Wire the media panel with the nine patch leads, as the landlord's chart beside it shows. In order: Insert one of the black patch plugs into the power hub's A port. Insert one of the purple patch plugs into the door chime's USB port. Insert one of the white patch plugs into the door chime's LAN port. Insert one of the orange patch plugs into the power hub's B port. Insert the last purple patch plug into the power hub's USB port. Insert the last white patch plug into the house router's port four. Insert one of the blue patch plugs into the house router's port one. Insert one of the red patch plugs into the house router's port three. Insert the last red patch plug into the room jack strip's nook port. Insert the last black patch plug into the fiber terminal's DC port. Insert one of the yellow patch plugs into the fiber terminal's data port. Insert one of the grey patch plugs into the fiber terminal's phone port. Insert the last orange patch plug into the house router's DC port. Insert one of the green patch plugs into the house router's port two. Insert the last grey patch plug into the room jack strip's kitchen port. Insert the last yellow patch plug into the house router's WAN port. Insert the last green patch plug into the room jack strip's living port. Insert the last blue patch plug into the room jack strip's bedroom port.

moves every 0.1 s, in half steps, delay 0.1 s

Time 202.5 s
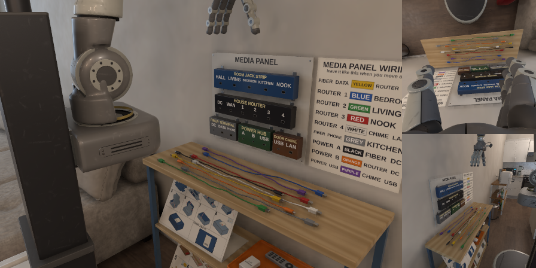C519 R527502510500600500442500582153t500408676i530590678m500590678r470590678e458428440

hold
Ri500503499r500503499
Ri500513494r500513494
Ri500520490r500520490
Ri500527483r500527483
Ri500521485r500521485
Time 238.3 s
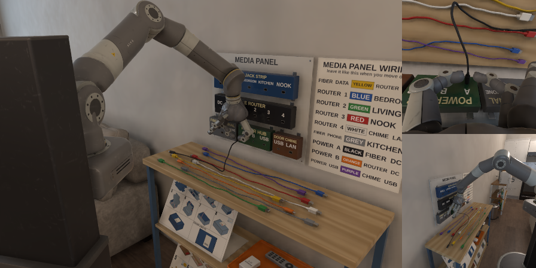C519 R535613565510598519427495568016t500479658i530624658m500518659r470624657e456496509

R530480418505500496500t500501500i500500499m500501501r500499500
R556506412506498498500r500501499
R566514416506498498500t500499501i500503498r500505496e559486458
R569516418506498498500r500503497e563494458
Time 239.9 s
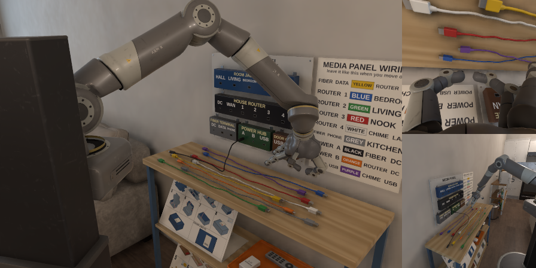C519 R589627503519591537424490564016t500479658i530624657m500518660r470625657e499499473

R518532514
R507512508
R502506506
hold
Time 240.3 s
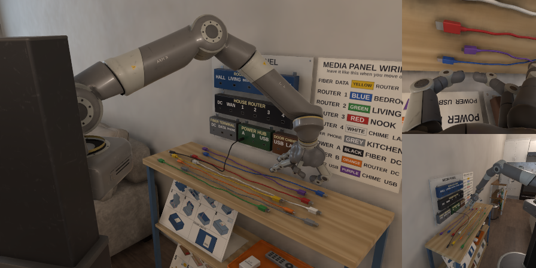C519 R593633505519591537424490564016t500479658i530624657m500518660r470625657e503508474

hold
R500498500
hold
hold
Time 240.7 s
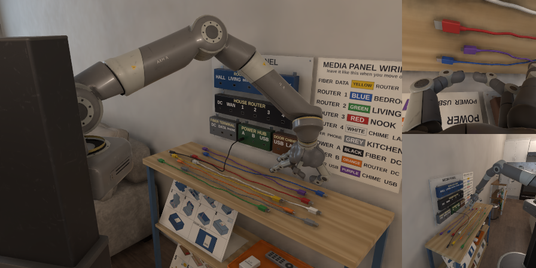C519 R593633506519591537424490564016t500479658i530624657m500518660r470625657e503509474

hold
R513516510506498498500
R524532523509498495500
R526544524509500495500
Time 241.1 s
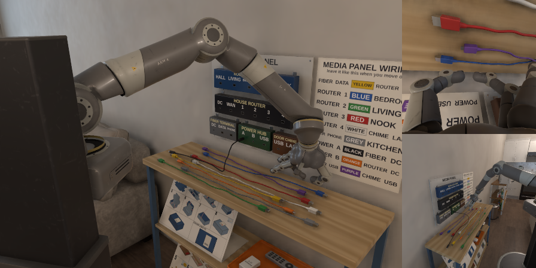C519 R595636507520590539423490563016t500479658i530624657m500518660r470625657e504510473

R520542518507500495500
R497532499
R479520478
R465508466
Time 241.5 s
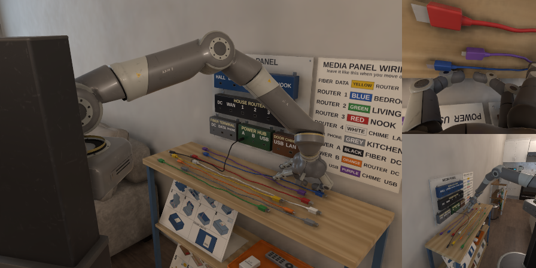C519 R597644509522588543423489563016t500479658i530624657m500518660r470625657e508518472

R460502462
R458502463
R460500464
R470484473
